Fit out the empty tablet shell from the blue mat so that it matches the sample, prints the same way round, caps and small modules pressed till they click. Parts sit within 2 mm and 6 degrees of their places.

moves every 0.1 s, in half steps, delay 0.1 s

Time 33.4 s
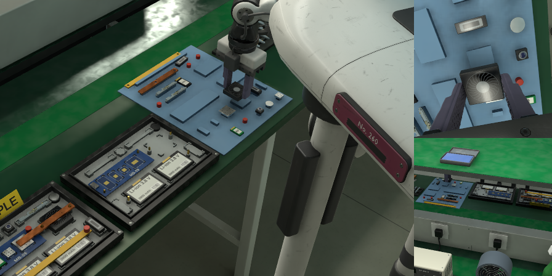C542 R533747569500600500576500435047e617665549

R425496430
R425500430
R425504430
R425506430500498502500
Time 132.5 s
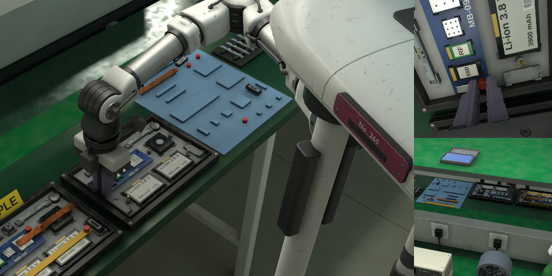C542 R465754491500600500577500436011e530676552

R500532502
hold
R500522502
R500504502
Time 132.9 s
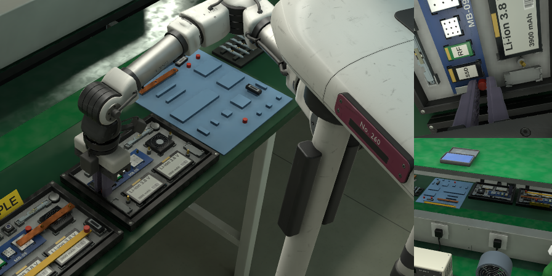C542 R465755491500600500577500437011e530677552

R500496502
hold
hold
hold
R500500500500500500500
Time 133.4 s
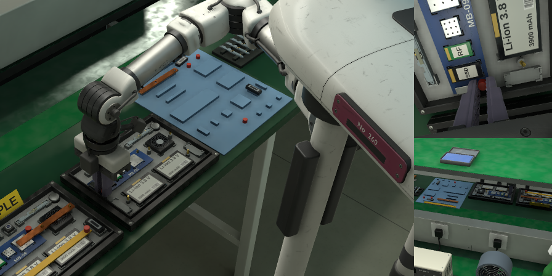C542 R465755491500600500577500436011e530676552

hold
hold
hold
R500500500500500500510
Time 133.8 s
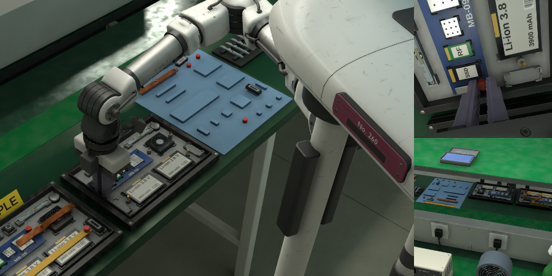C542 R465755491500600500577500437011e530676552

R500500500500500500504
R500494500
R500478500
R507466507
R523462527
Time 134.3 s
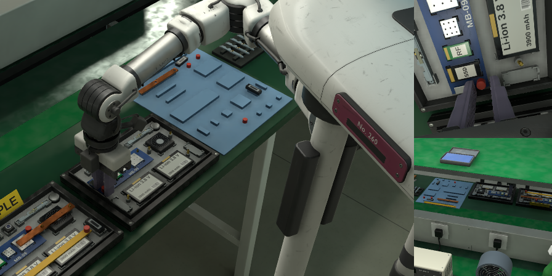C542 R466751492500600500577500436015e532674552

R549472543
R568482557
R577490565
R580496567
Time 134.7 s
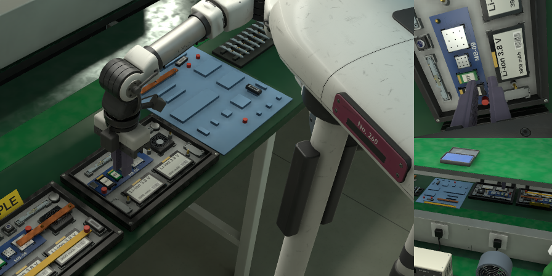C542 R478747503500600500577500436015e549670558

R580500569
R580502567
R580504567
R580504567
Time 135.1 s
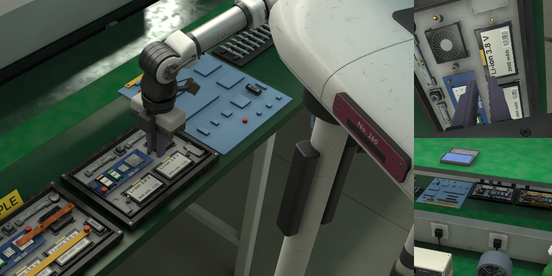C542 R495747517500600499577500437015e573668562

R580506569
R580506569502500498500
R580506567
R580506567
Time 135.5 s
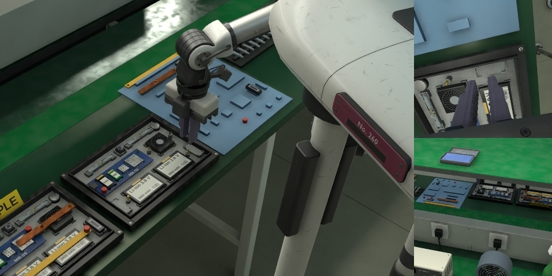C542 R512748532500600500577500436015e596667558

R580508567
R580508567e594504460
R578508567
R576508567
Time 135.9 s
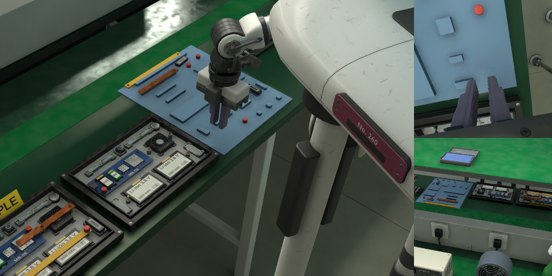C542 R529750546500600500577500437015e617667550

R569508561
R558508548
R540506535
R519504516
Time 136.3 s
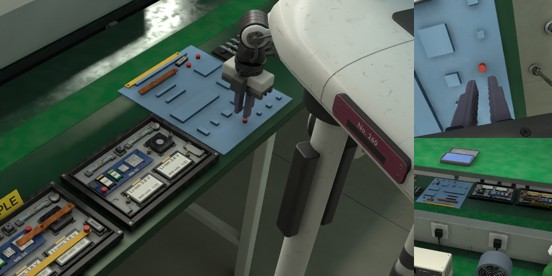C542 R541751557500600500577500436015e627667543

R505502505
R500500500
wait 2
R500508500500500500506
R500516500
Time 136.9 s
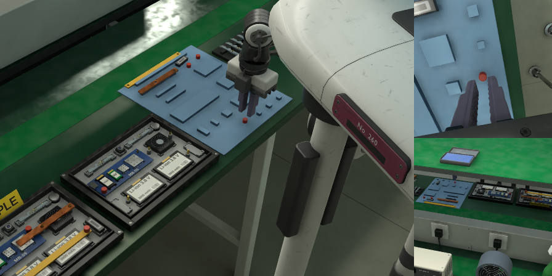C542 R542751557500600500577500437015e628667543

R500518500
R500516500
R500514500
R500512500
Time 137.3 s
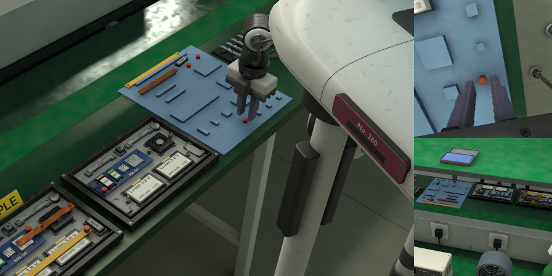C542 R542755557500600500577500436021e627669543

R500512500
R498512500
R498508500
R500504500
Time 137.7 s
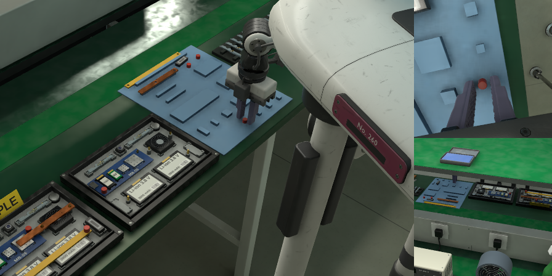C542 R541758557500600500577500436021e627670544

hold
hold
R500500500500500500479
hold
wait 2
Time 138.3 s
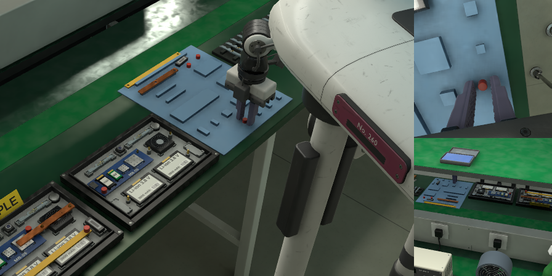C542 R542758557500600500577500436021e627671544

hold
hold
R500496500
R500478500
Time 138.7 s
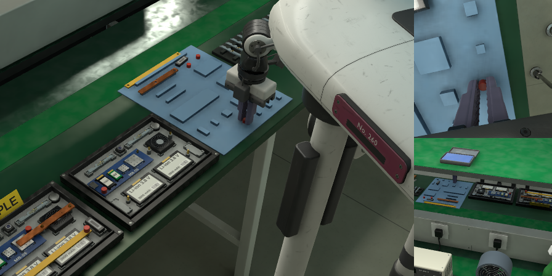C542 R542758557500600500577500436011e627670544

R496458497
R478450487
R454454474
R428468461
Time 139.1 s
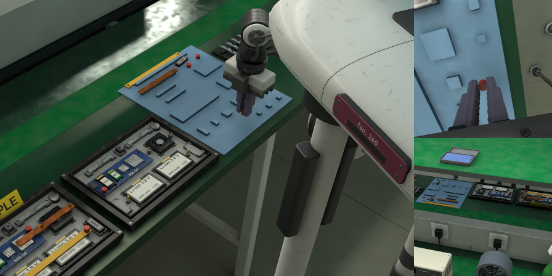C542 R537748555500600500577500436011e624665545

R412480451
R405492446
R403498446
R403502446
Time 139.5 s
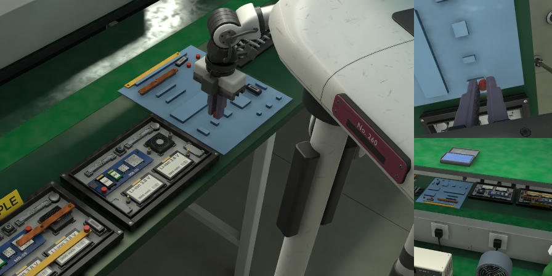C542 R518746544501600500577500436011e605665555

R403504446
R403506446e390520529
R403508446500500502500
R406510448
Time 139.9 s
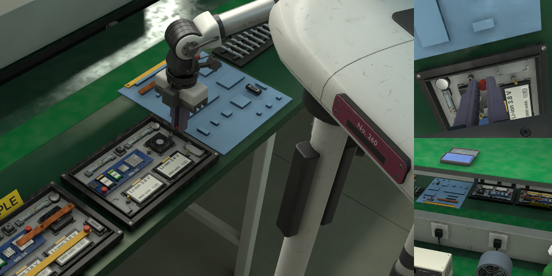C542 R497747532500600500577500436011e581668561

R412510451
R427510459
R443508468
R469506483
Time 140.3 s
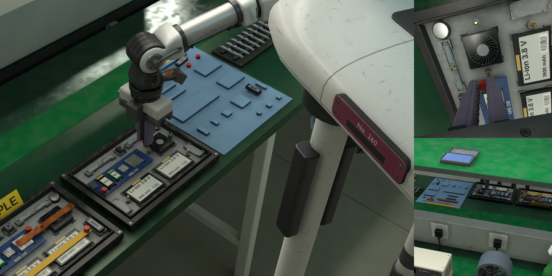C542 R482749523500600500577500436011e562670561

hold
R500500500
hold
R500500500
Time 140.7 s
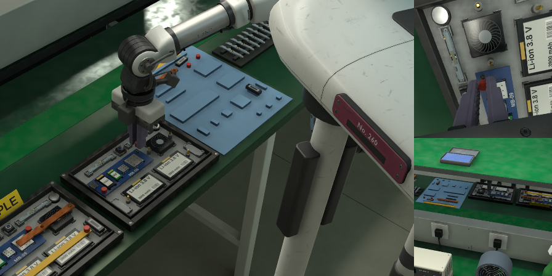C542 R480750522500600500577500436011e560671561

R500506500
R500512502
R500514502
R500512500
R500512500
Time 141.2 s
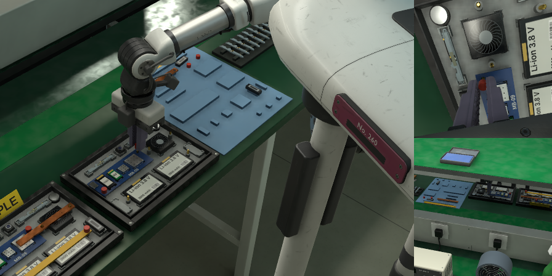C542 R480752523500600500577500436011e560672561

R500512500
R500510500
R500510500
R500512500
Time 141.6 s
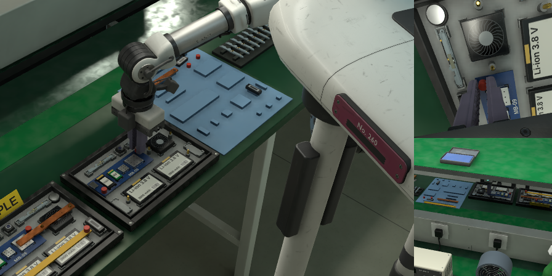C542 R480754523500600500577500436011e560673561

R500514500
R500522500
R500528500
hold
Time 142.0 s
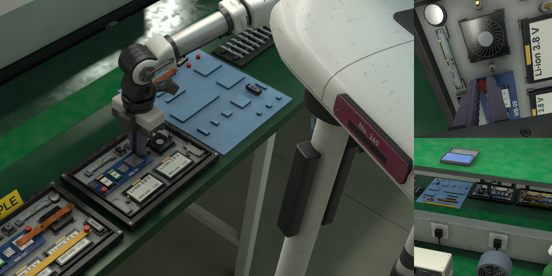C542 R480755522500600501577500436011e559673561

R500524502
R500514502
R500502502
R500500500
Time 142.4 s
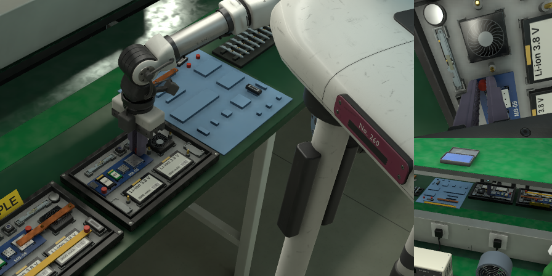C542 R480755522500600500577500437011e560673561

hold
hold
R500500500500500500510
R500500500500500500504
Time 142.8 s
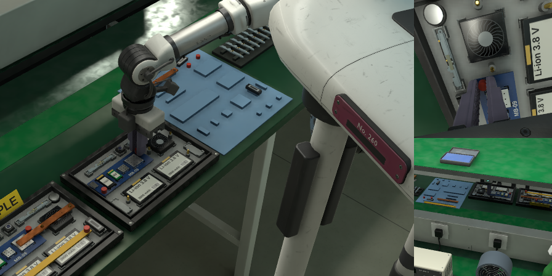C542 R480755522500600500577500437011e560673561

R500492500
R500478500
R503466517
R509464545
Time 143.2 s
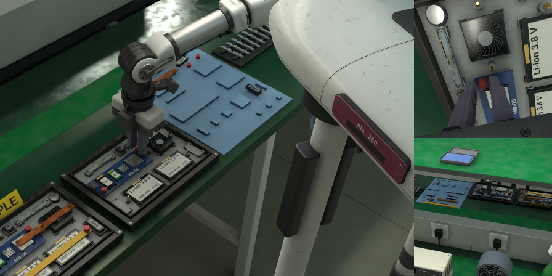C542 R480752523500600500577500437015e561671561

R515472577
R519484600
R520494610
R522498615
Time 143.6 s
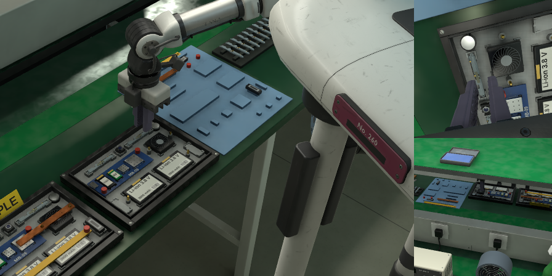C542 R483747540500600500577500436015e571669562

R522502615
R522506615
R522508613
R522508615
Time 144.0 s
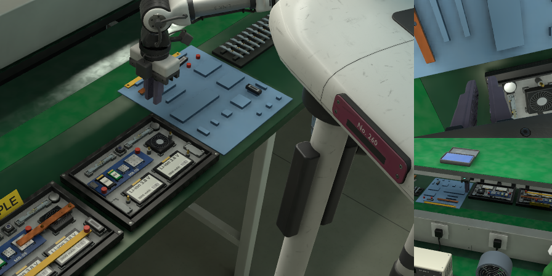C542 R488747564500600500577500437015e578671562

R520508612
R521510608
R519512596
R515510578
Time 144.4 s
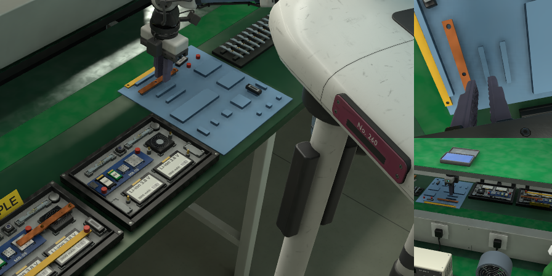C542 R492750587500600499577499436015e578675562

R508506551
R503504523
hold
hold
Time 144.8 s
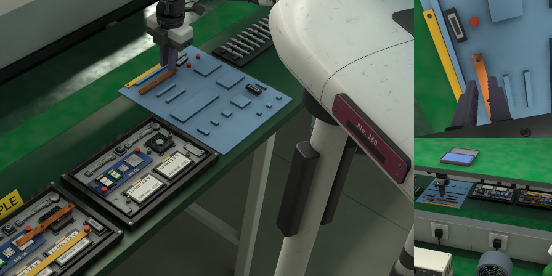C542 R494751596500600500577500437015e577676562

hold
hold
R500508500500500500508
R500516500
R500520500
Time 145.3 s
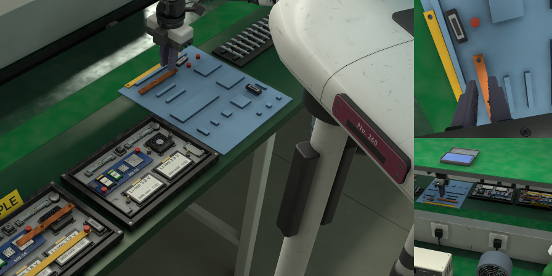C542 R494752596500600500577500437015e577677562

R500518500
R500514500
R498512500
R498512500
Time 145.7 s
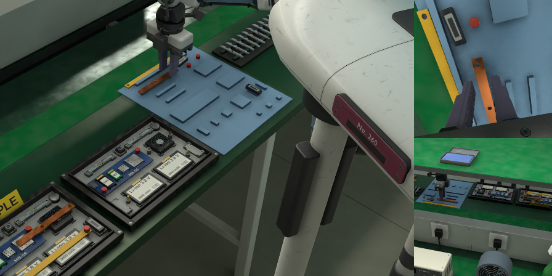C542 R494755596500600500577500437023e576678562

R500512500
hold
hold
hold
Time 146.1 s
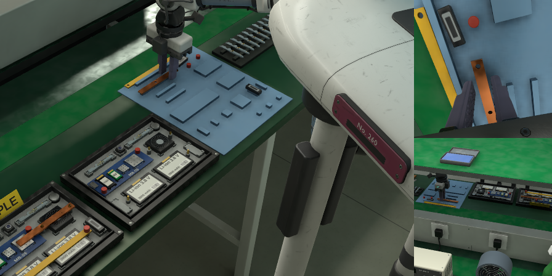C542 R494757596500600500577500437023e576679562

R500500500500500500477
hold
hold
hold
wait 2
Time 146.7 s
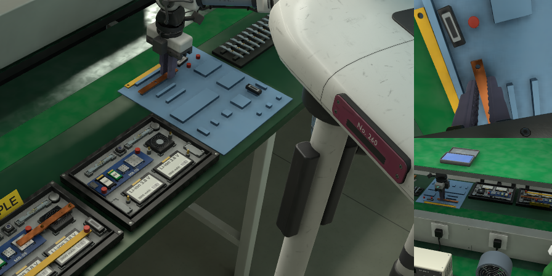C542 R494757596500600500577500437013e576679562

R500490500
R500474500
R500460488
R499454465
R500460441
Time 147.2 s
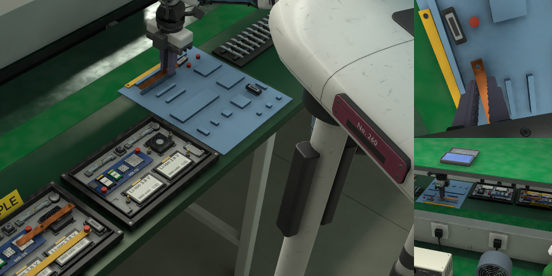C542 R494751595500600500577500437013e578675562

R498474418
R499486404
R498496398
R500500398
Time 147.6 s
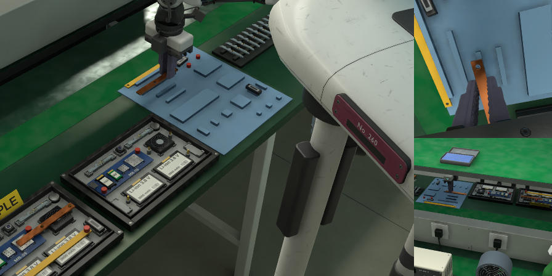C542 R494746577500600500577500437013e582670561

R500504400
R498506400
R498510398e496502501
R498510400e489504502
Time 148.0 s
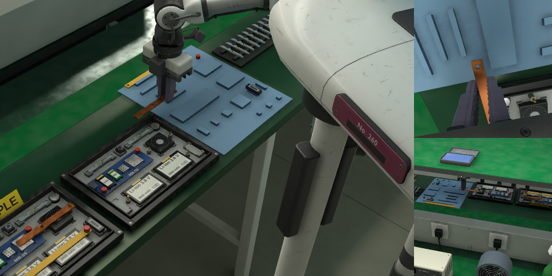C542 R494747556500600500577500436013e582669561

R499512406e483502503
R499512416e479504504
R500510431
R499508453
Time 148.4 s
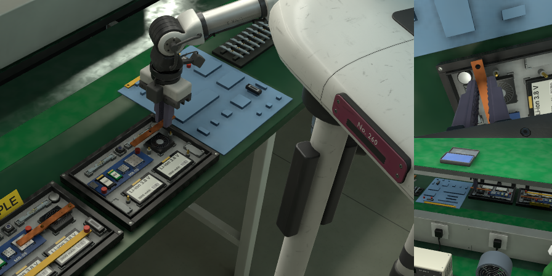C542 R493749536500600500577500437013e578670562

R500504480
hold
hold
R500502502
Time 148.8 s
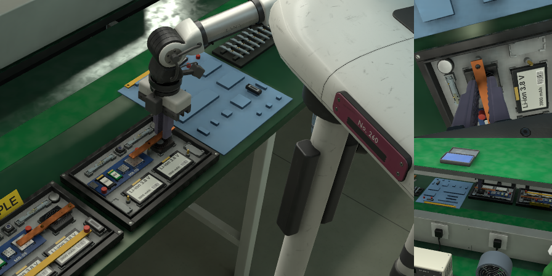C542 R494750532500600500577500437013e577670562

R498504502
R498506502
R500510500
R500512500
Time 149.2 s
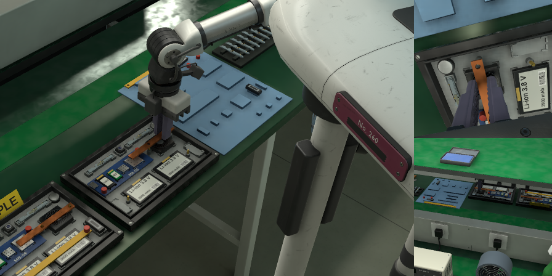C542 R493751532500600500577500437013e577671562

R500512500
R500512500
R500512500
R500506502
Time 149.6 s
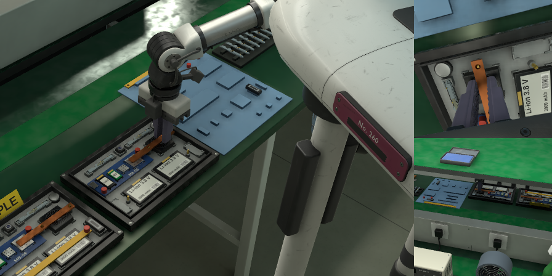C542 R493754532500600500577500437013e576672562

hold
hold
R500500500500500500510
R500500500500500500504
R500492500
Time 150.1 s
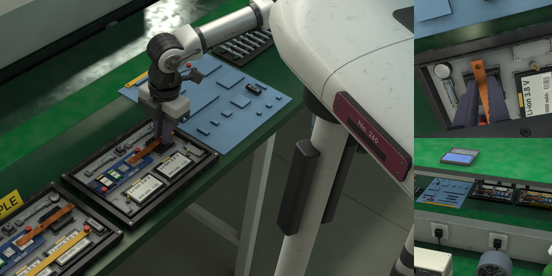C542 R493754532500600500577500437020e576672562

R500480500
R493468513
R482466537
R473472564
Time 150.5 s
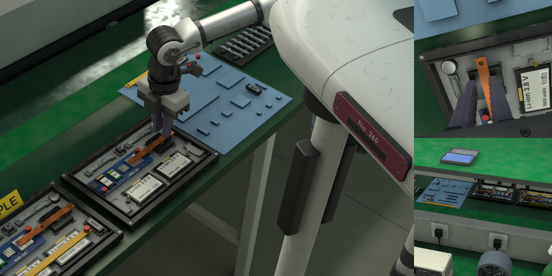C542 R492748536500600500577500437017e577669562

R464486585
R458498596
R455506599
R455508599
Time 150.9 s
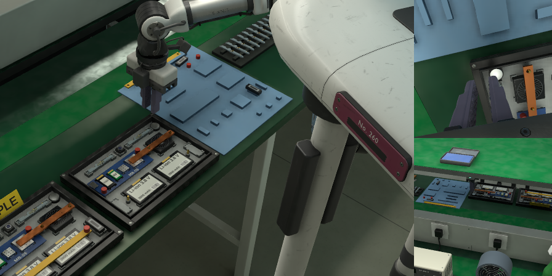C542 R483747555500600499577499437017e572671562

R457512599
R458514598
R459516594
R463516582502500502500
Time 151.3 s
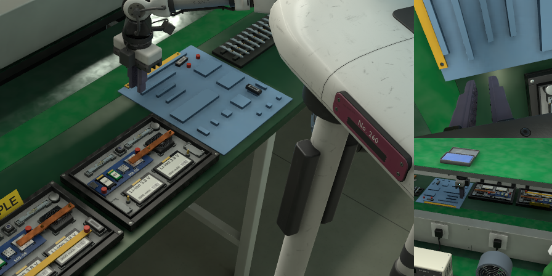C542 R474750576501600499577499436017e563675562

R470514567
R478510547
hold
R497502504
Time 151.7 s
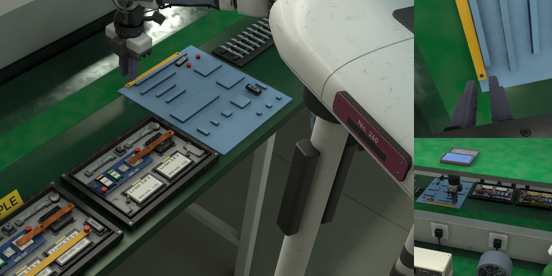C542 R470752585500600499577500437017e556678561

hold
hold
R500510500500500500506
R502518500
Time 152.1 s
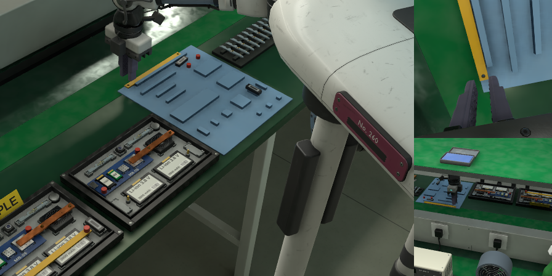C542 R470753585500600500577500437017e556678561

R500522500
R500520500
R500518500
R500514500
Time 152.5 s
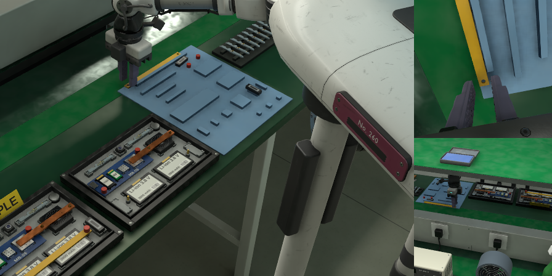C542 R470757586500600500577500437023e556681561

R500512500
R500510500
R500506500
hold
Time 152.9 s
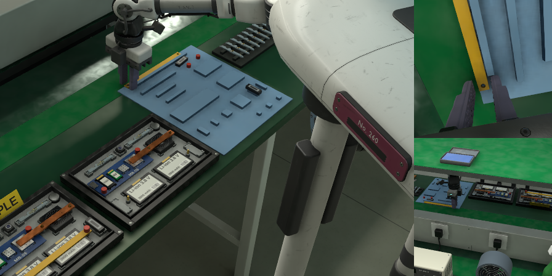C542 R470759585500600500577500437023e556682561

hold
R500500500500500500477
hold
hold
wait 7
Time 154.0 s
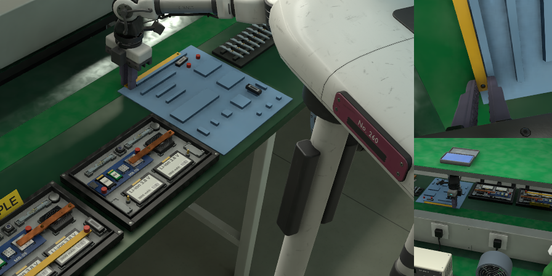C542 R470759585500600500577500437014e556682561

R500496500
R500470500
R501444494
R502438470
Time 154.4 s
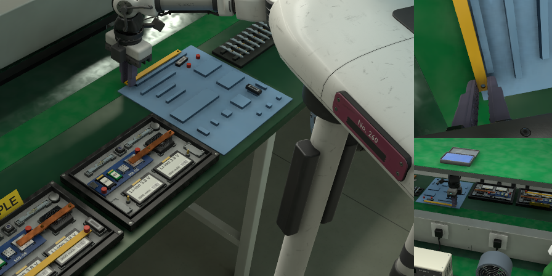C542 R470754585500600500577500437013e557678561

R505450444
R507466416
R509478396
R509490384
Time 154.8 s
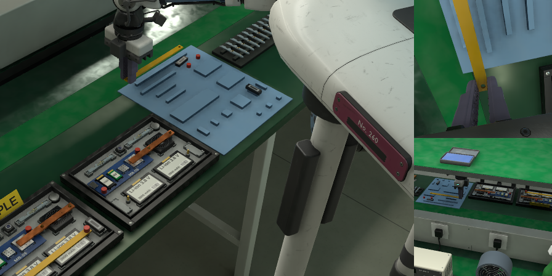C542 R471745569499600500577501437013e561672561

R508496381
R509500384
R509500384
R509502384
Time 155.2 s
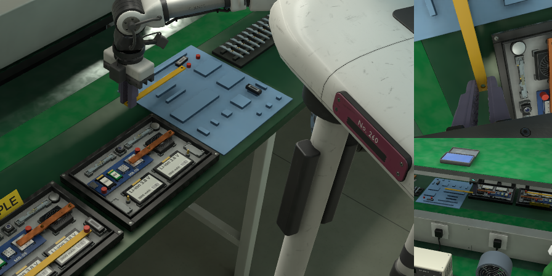C542 R474745544499600500577501436013e562669561

R507504383
R507506383e465500493
R509506384e461504492
R509506384
